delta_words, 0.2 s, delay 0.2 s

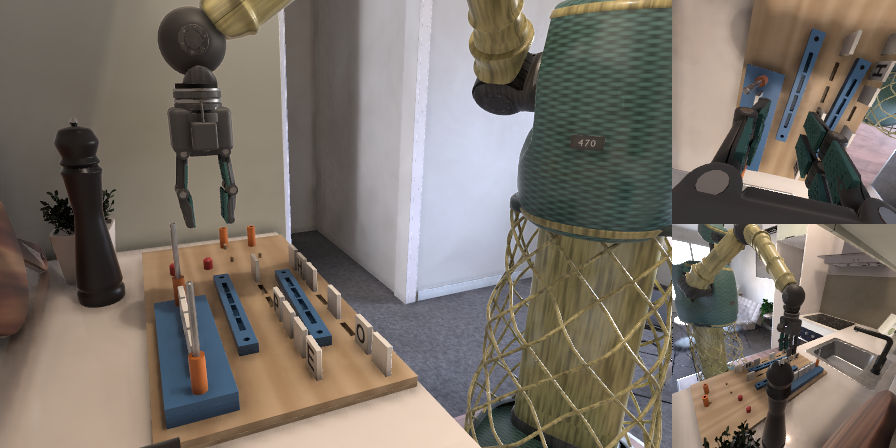R -189 183 655, 1 100 0, 92 -1 38, 42. Base. Camera 381, 0 30 95, 100 0 0

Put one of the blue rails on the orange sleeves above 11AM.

R right 11 down 60 away 38 tipaway 0 B500500500
